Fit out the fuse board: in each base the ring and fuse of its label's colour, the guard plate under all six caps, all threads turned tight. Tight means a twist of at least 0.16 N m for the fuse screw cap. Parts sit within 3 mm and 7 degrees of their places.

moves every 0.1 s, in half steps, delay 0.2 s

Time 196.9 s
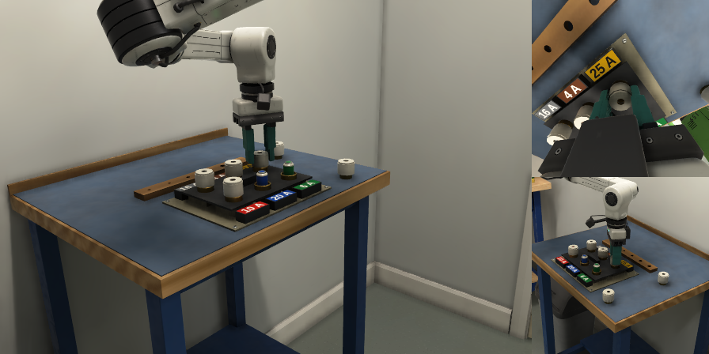C520 R494586513500600500594500534034e456512441

R500500500500584500500e482454524
R500500500500604500500
R500500500500608500500
R500500500500608500500e484446532
R500500500500606500500
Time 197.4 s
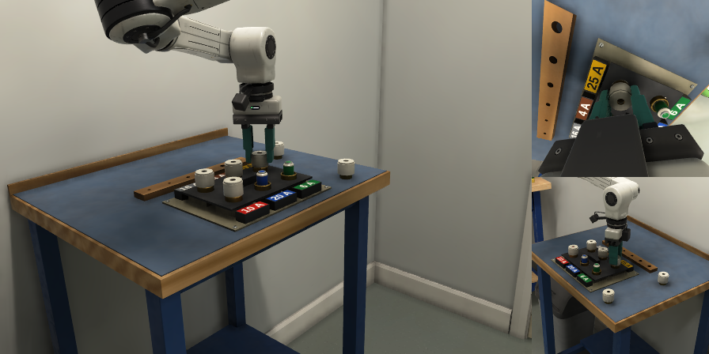C520 R494586513501600500594499465034e452502446

R500500500502606501500
R500500500502608501500
R500500500499608502500e494456536
R500500500499608502500
R500500500502608501500e498456533
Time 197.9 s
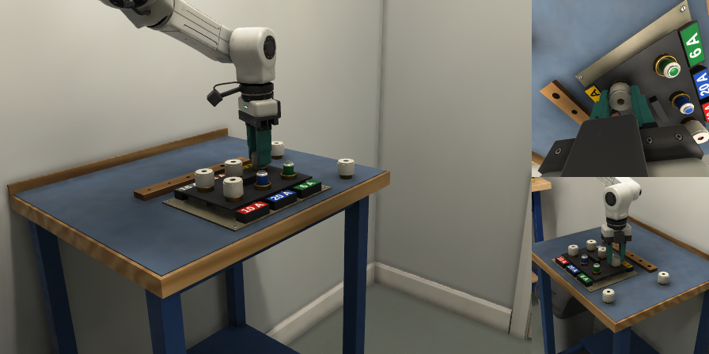C520 R494586513501600500532500405034e450493452

R500500500502602501500
R500500500500584500500
R500500500500560500500
R500500500502534501500
hold
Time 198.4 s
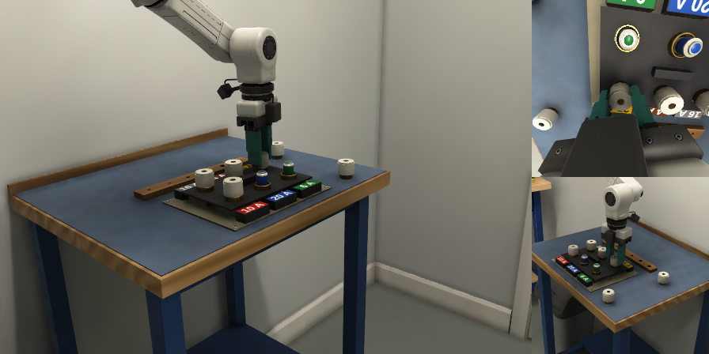C520 R494586513500600500451500413035e449482460

hold
R500500500498504499512
hold
R500500500500504500500
hold
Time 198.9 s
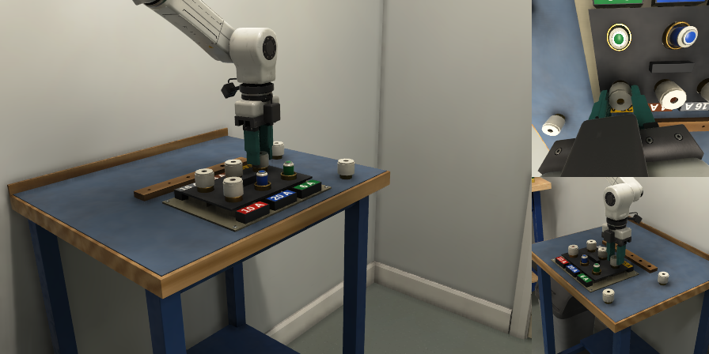C520 R494586513500600500443500418035e449481461

hold
hold
R500494500
R501474498e499476502
R503452504500494500503
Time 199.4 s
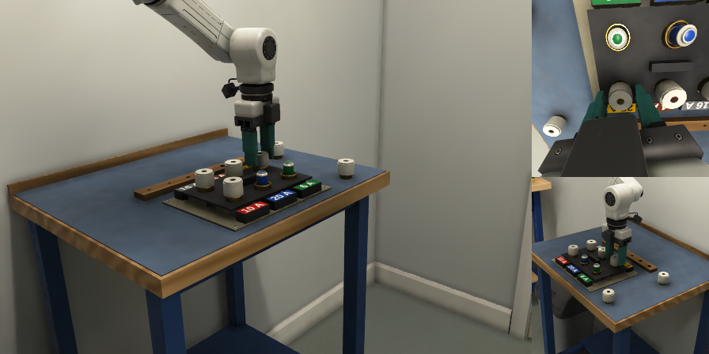C520 R494586513500600500442500418047e449481461

R509450530500460500500
R513464560500422500500e504508534
R518486583500404500500e507530557
R521506594500400500500e513544571
R521520599500400500500e522554581
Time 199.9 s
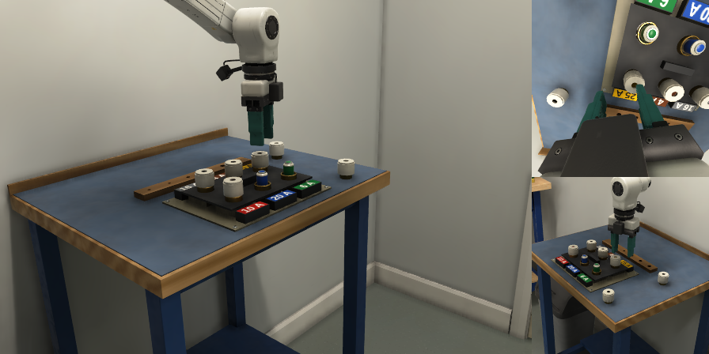C520 R496577524500600500485500401050e450479467

R521524599500400500500e527556579
R521526594500400500500e530552574
R519526586500400500500e533546569
R516522571502400501500e528538552
R512516552502406501500e522532535
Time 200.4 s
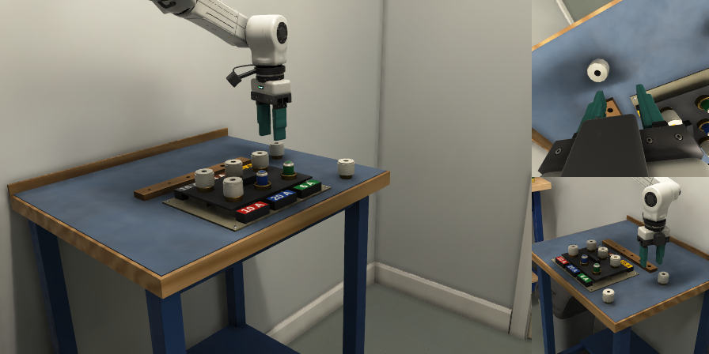C520 R501582547500600499562499422050e455491484

R505510528500440500500
R501502510
hold
hold
R500516500
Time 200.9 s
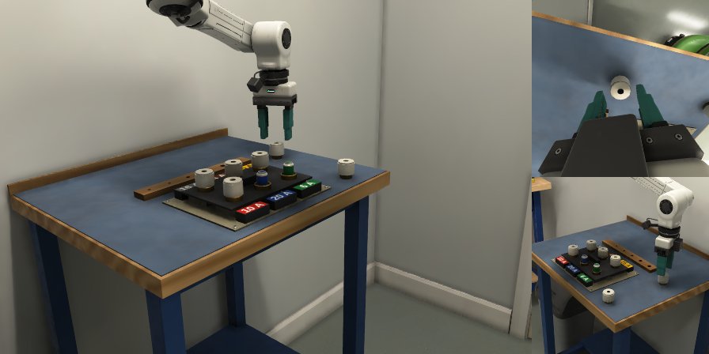C520 R503585556500600500594499465050e460498492

R500534500
R501538498
R500528500502500501475
R500514500
R500504500500500500500
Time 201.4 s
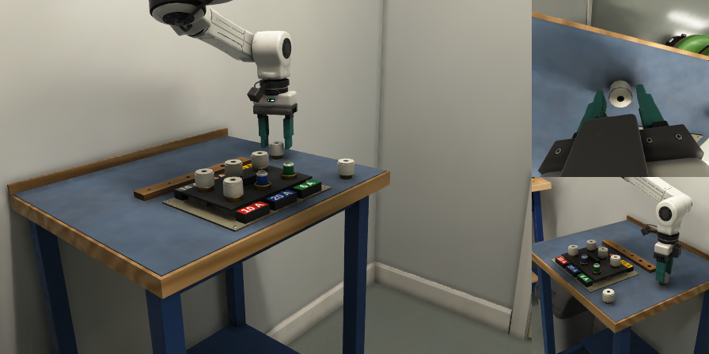C520 R503591556500600500594500465050e461501492

hold
hold
hold
hold
hold
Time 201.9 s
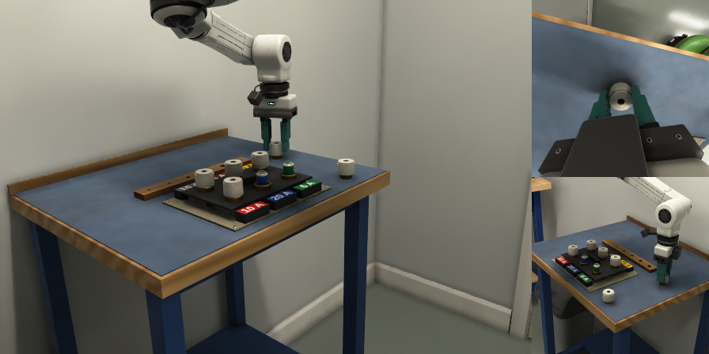C520 R503593556500600500594500465034e461502492

R502496497
R503484486
R503468470500492500500e484474480
R504458447500454500500e475474459
R507458426500414500500e473486442
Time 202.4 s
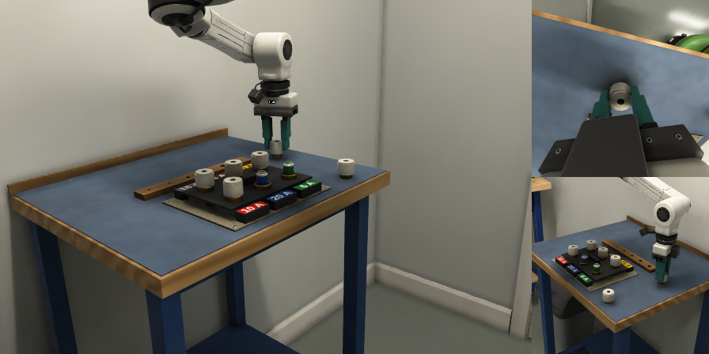C520 R504590554500600500594500466034e461502491

R507464413498392499500e473500425
R508466408498388499500e477508418
R510470405498388499500e481514414
R512472404500388500500e485520407
R511474403498386499500e493526405
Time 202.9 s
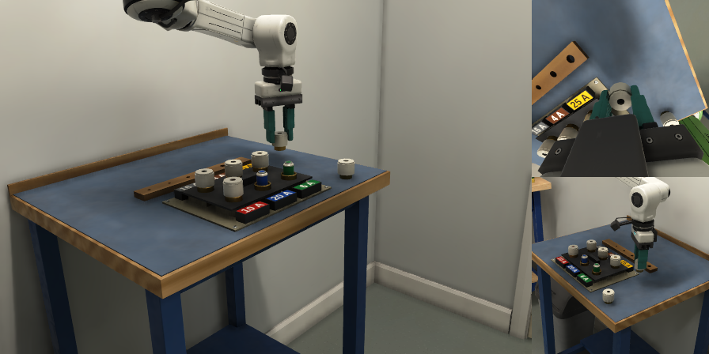C520 R505581533500600501589500545034e454499475

R510478405498386499500e501532400
R508484408498388499500e511538398
R508488415500388500500e519542401
R508498431498388499500e527554410
R507506451498394499500e534558427
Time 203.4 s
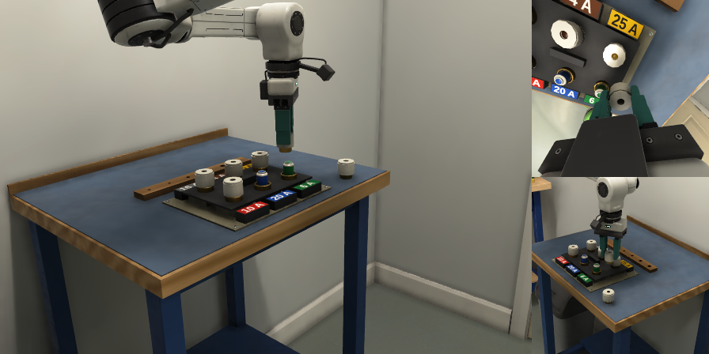C520 R508575506500600501497499600034e454508443

R503510474497432501500
R501510489
hold
R500502500
hold
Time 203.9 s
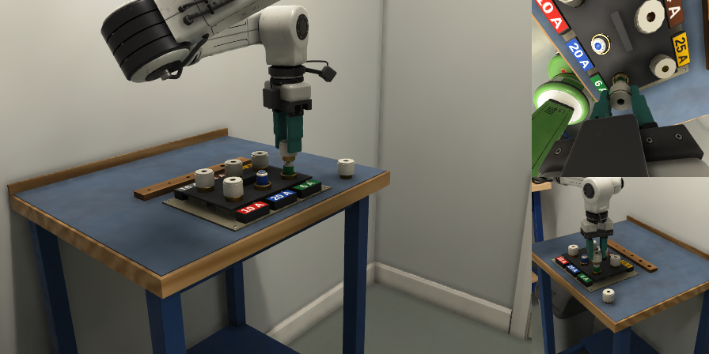C520 R509577499500600499449500586034e459517433

hold
R499514502502476501500
R499528502502456501500
R500532500500466500500
R500526500
R500518500e502504497
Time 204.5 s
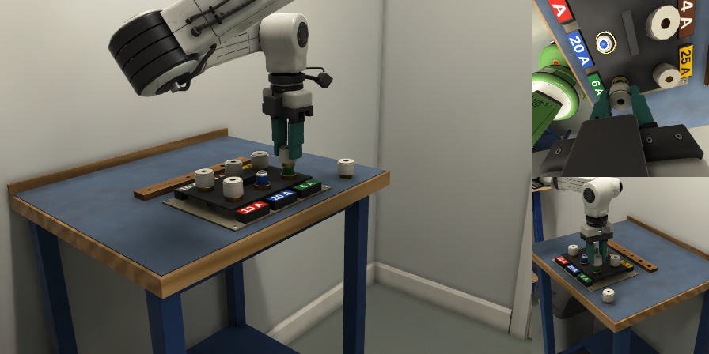C520 R508581499500600500432500574034e463523430

R500510500500508500500e495492502
R500504500500550500500e477464517
R500504500500596500500
R500504500500618500500e456424546
R500504500500622500500
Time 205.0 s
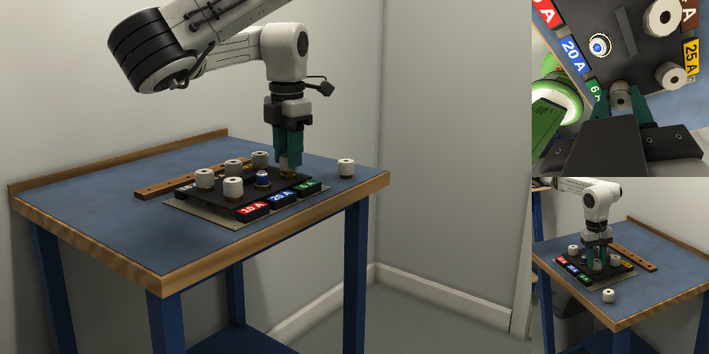C520 R508584499500600500451500587034e461520431

R500504500500624500500e465422554
R500504500500624500500
R500504500500624500500e478424561
R500504500500624500500
R500504500500624500500e488426567
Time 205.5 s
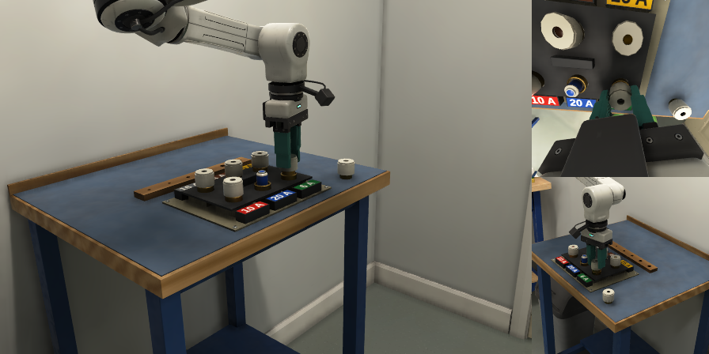C520 R508584499500600500556500583034e451501444

R500504500500624500500
R500504500500624500500e500430573
R500504500502624501500e507432577
R500502500502624501500
R500502500500624500500e522440581
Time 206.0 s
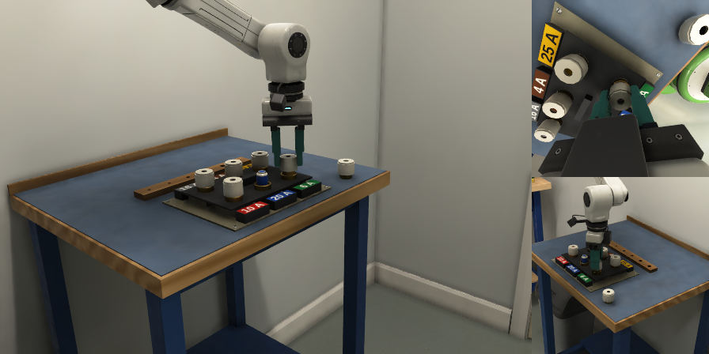C520 R508584499500600500599500486034e449481461

R500502500500624500500e527438584
R500502500502624501500e535442586
R500502500502622501500
R500502500500622500500
R500502500500622500500e532472554
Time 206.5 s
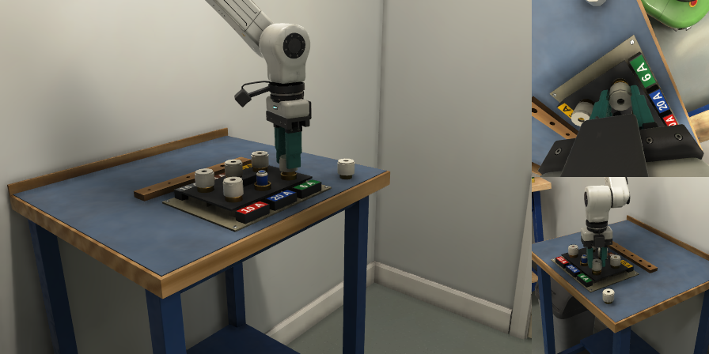C520 R508584499500600500531500405034e455464483

R500502500502622501500e512492520
R500502500502622501500e501504503
R500502500500624500500e498504499
R500502500500622500500e497502498
R500502500501622498500e499504497
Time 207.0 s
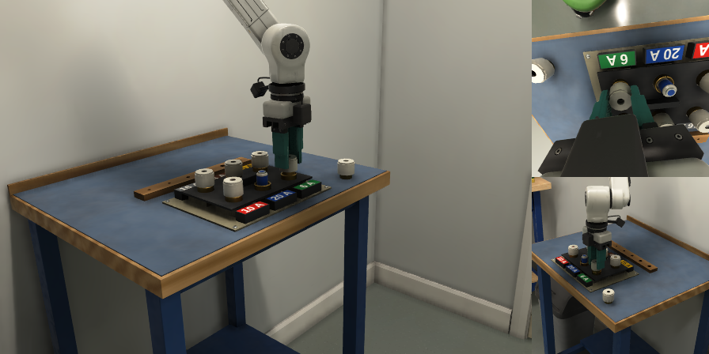C520 R508584499500600500428500430034e462458494

R500502500500622500500e498502499
R500502500500614500510e497502498
R500502500501572498500
R500502500501528498500e497502496
hold
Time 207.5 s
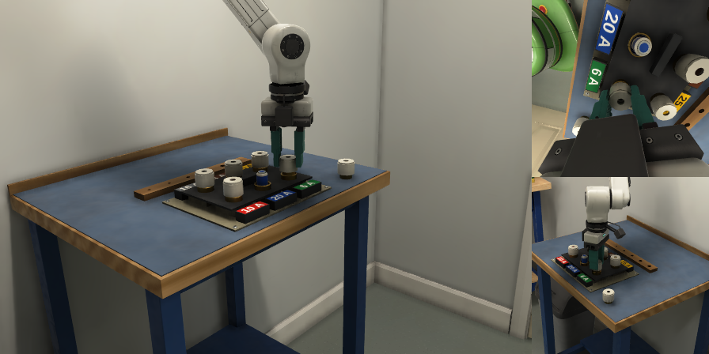C520 R508584499500600500404500528034e462458494

R500500500500500500500
hold
R502498501500490500500
R502500501500450500500
R500500500500406500500
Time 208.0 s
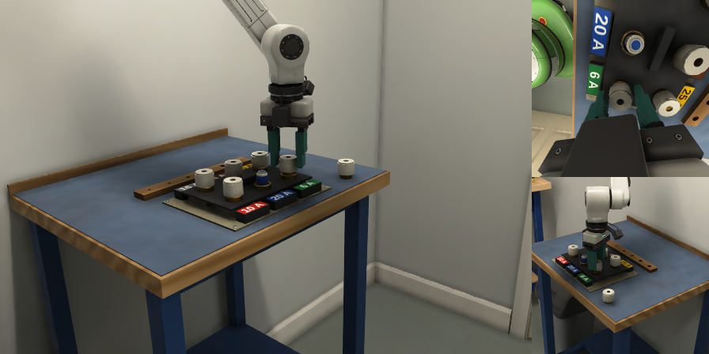C520 R508585499500600500405500531044e461458493

R498500499500382500500
R500500500500378500500
R500500500500378500500
R500500500500378500500e478560424
R500500500500378500500
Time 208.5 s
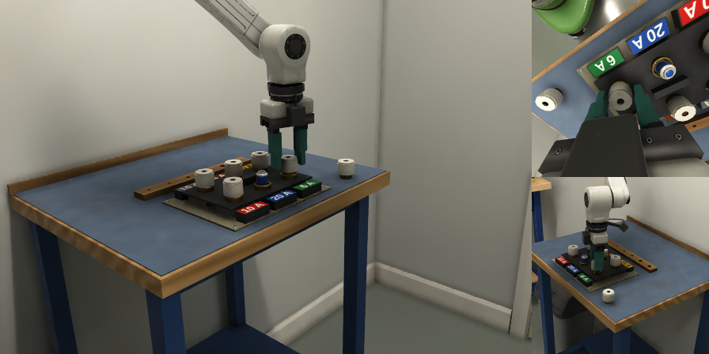C520 R508585499500600500423500437044e451472473

R502500501500378500500
R500500500500378500500
R500500500499378502500
R500500500499378502500e508570440
R503500499500378500500
